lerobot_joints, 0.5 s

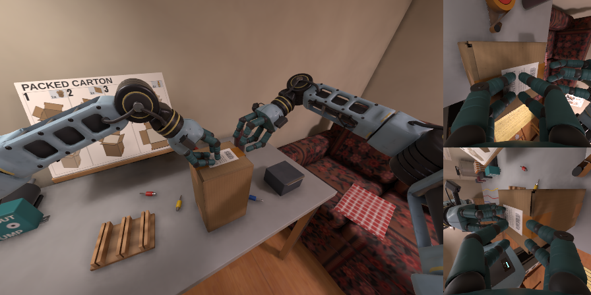R joints 109 49 -97 75 -26 88 -76, 495 -146 291, -23 79 -58, 15 -55 -82, 27, tips 19 -21 131, 19 22 131, -19 21 131, -19 -20 131. L joints 99 31 -75 101 -77 69 -2, 467 -44 273, 17 -60 -79, 21 -76 62, 3, tips 19 10 131, 19 -10 131, -19 -10 131, -19 9 131. Torso joints 593. Base. Head -10 35. Camera 139 -16 530, 80 -14 -58, -17 -98 0
{"right_j1.pos": 108.6, "right_j2.pos": 48.7, "right_j3.pos": -97.2, "right_j4.pos": 74.5, "right_j5.pos": -26.3, "right_j6.pos": 87.8, "right_j7.pos": -76.1, "right_grip.pos": 24, "right_thumb_x.pos": 18.5, "right_thumb_y.pos": -21.0, "right_thumb_z.pos": 131.0, "right_index_x.pos": 18.6, "right_index_y.pos": 21.8, "right_index_z.pos": 131.1, "right_middle_x.pos": -18.6, "right_middle_y.pos": 20.5, "right_middle_z.pos": 130.9, "right_ring_x.pos": -18.6, "right_ring_y.pos": -20.5, "right_ring_z.pos": 130.8, "left_j1.pos": 99.4, "left_j2.pos": 31.1, "left_j3.pos": -75.2, "left_j4.pos": 100.7, "left_j5.pos": -76.9, "left_j6.pos": 69.3, "left_j7.pos": -2.0, "left_grip.pos": 3, "left_thumb_x.pos": 18.5, "left_thumb_y.pos": 9.6, "left_thumb_z.pos": 131.1, "left_index_x.pos": 18.6, "left_index_y.pos": -9.6, "left_index_z.pos": 130.9, "left_middle_x.pos": -18.6, "left_middle_y.pos": -9.6, "left_middle_z.pos": 130.7, "left_ring_x.pos": -18.6, "left_ring_y.pos": 9.5, "left_ring_z.pos": 131.0, "t1.pos": 592.7, "forward.pos": 0.0, "left.pos": 0.0, "turn_left.pos": 0.0, "pan.pos": -10.0, "tilt.pos": 35.1}

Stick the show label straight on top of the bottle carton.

{"right_j1.pos": 111.8, "right_j2.pos": 45.1, "right_j3.pos": -97.8, "right_j4.pos": 57.2, "right_j5.pos": -25.0, "right_j6.pos": 101.7, "right_j7.pos": -79.7, "right_grip.pos": 27, "right_thumb_x.pos": 18.5, "right_thumb_y.pos": -22.9, "right_thumb_z.pos": 130.9, "right_index_x.pos": 18.6, "right_index_y.pos": 23.7, "right_index_z.pos": 130.5, "right_middle_x.pos": -18.6, "right_middle_y.pos": 22.9, "right_middle_z.pos": 130.9, "right_ring_x.pos": -18.6, "right_ring_y.pos": -23.1, "right_ring_z.pos": 130.8, "left_j1.pos": 99.1, "left_j2.pos": 30.9, "left_j3.pos": -75.5, "left_j4.pos": 100.6, "left_j5.pos": -77.1, "left_j6.pos": 69.1, "left_j7.pos": -2.0, "left_grip.pos": 11, "left_thumb_x.pos": 18.5, "left_thumb_y.pos": 9.8, "left_thumb_z.pos": 131.2, "left_index_x.pos": 18.6, "left_index_y.pos": -19.5, "left_index_z.pos": 133.8, "left_middle_x.pos": -18.6, "left_middle_y.pos": -19.5, "left_middle_z.pos": 133.6, "left_ring_x.pos": -18.6, "left_ring_y.pos": 9.8, "left_ring_z.pos": 131.2, "t1.pos": 592.5, "forward.pos": 0.1, "left.pos": 0.0, "turn_left.pos": 0.0, "pan.pos": -10.0, "tilt.pos": 35.1}
